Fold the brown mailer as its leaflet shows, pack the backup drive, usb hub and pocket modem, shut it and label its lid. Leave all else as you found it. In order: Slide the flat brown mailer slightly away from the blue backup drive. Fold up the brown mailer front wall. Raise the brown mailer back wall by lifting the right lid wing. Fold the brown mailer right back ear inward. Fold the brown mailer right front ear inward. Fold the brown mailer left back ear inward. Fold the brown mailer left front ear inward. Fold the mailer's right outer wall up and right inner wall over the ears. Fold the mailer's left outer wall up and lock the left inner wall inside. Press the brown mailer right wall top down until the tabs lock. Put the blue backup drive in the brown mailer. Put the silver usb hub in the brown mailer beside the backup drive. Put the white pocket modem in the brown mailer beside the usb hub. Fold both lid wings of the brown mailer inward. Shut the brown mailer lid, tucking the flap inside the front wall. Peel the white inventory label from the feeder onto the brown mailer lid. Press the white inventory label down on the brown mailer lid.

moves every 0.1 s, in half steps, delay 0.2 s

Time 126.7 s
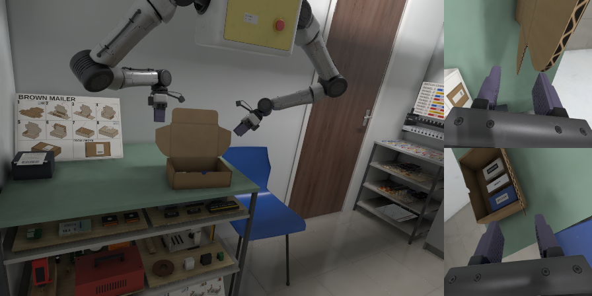C518 R529581553436572474488524596046e631510565 L442573530508597477532476408047e401524467

R521500496500510500500 L514500525500510500500 B500500525
R521500496500510500500 L514500525500510500500 B500500524
R521500496500510500500 L514500525500510500500 B500500525
R521500496500510500500 L512500527500510500500 B500500525
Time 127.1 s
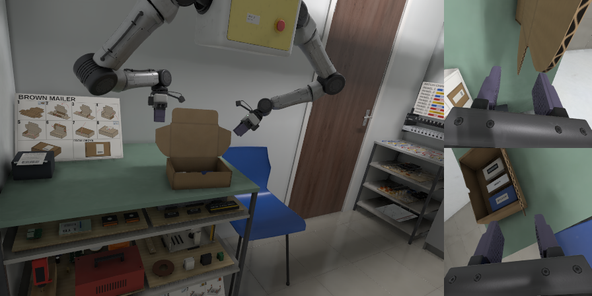C518 R529581553436572474488524596046e630507570 L442573530508597477532476408047e405526466

R519500494500510500500 L511500526500510500500 B500500525
R519500494500510500500 L512498527500510500500 B500500524
R518500496500510500500 L511500526500510500500 B500500523
R520500497500510500500 L512500524500508500500 B500500522
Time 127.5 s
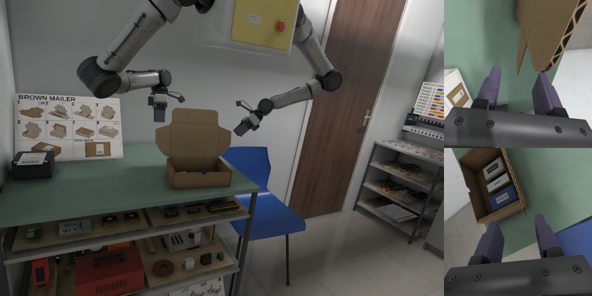C518 R529581553436572474488524596046e628505574 L442573530508597477531476408047e409527464

R518500496500508500500 L512500521500508500500 B500500521
R515500496500508500500 L510500520500508500500 B500500519
R514500498500508500500 L508500519500508500500 B500500518
R512500497500506500500 L507500518502506501500 B500500516
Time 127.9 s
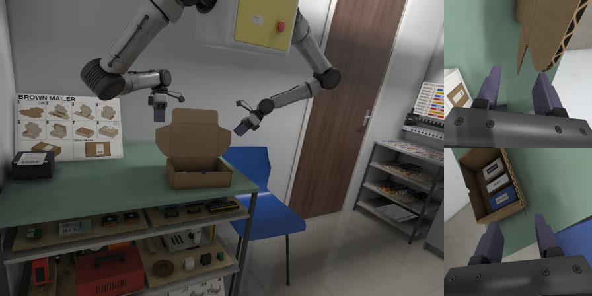C518 R529581553436572474488524596046e626503576 L442573530508597477531475408047e412528463

R511500498500506500500 L508500516500506500500 B500500514
R510500497 L506500512500504500500 B500500511
R507500498500504500500 L506500509500504500500 B500500509
R506500499 L502500507 B500500507
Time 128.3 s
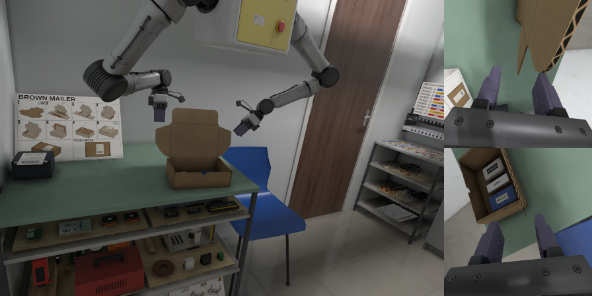C518 R529581553436572474489524596046e625502578 L442573530508597477531476408047e414529463

L502500504 B500500505
R502500501 L500500503
hold
hold
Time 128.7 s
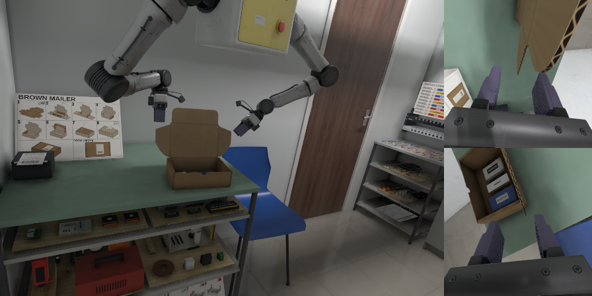C518 R529581553436572474488524596046e625502579 L442573530508597477532476408047e414529462

hold
R489512504498486503500 L502514497497500500500
R480522510494474505500e447508581 L505530494496498499500
R475528514496478505500e447516565 L505538494
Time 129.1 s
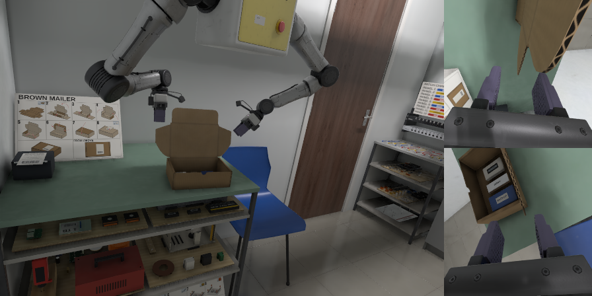C518 R529582553436571471485525596046e623502582 L442574530508597477532475408047e415529463

R476528495e464526521 L504536491
R476530482499496502500e476536492 L505538486
R473530482e482538481 L503538490
R482522491 L500526493
